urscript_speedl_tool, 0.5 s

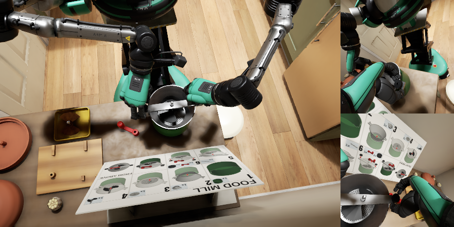R -81 659 274, 1 100 -1, -32 0 -95, 32, tips 15 24 124, 24 71 126, 6 71 125, -10 42 58, -22 40 54. L 96 661 301, 2 100 1, 83 -1 -56, 31, tips 15 -23 124, 23 -69 125, 5 -70 125, -10 -42 59, -22 -41 54. Base. Camera 800, 0 93 36, 100 0 0

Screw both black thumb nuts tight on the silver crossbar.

speedl(in_tool([0.001, 0.000, 0.002, 0.03, 0.00, -1.96]), a=5) # right
rq_move(169) # right
set_thumb([0.000, 0.000, 0.000]) # right
set_index([0.000, 0.000, 0.000]) # right
set_middle([0.000, -0.002, 0.000]) # right
set_ring([0.000, 0.000, 0.007]) # right
set_little([0.001, -0.002, 0.006]) # right
speedl(in_tool([-0.002, -0.003, -0.001, 0.00, 0.01, -1.95]), a=5) # left
rq_move(171) # left
set_thumb([0.000, 0.000, 0.000]) # left
set_index([0.002, -0.001, 0.000]) # left
set_middle([0.000, 0.000, 0.000]) # left
set_ring([0.000, 0.003, 0.011]) # left
set_little([0.003, 0.003, 0.009]) # left
set_base([0.000, 0.000, 0.000])
